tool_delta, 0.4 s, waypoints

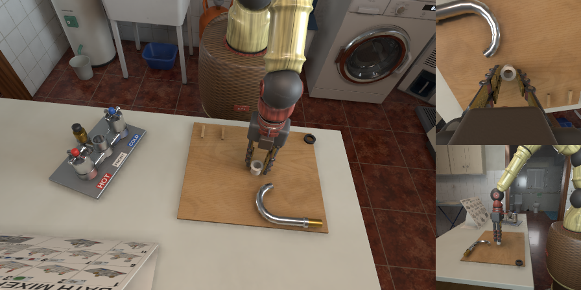R 148 631 416, 1 100 1, -97 1 24, 35. Camera 686, 4 80 60, 100 -5 0

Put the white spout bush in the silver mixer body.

R501508482500500500491
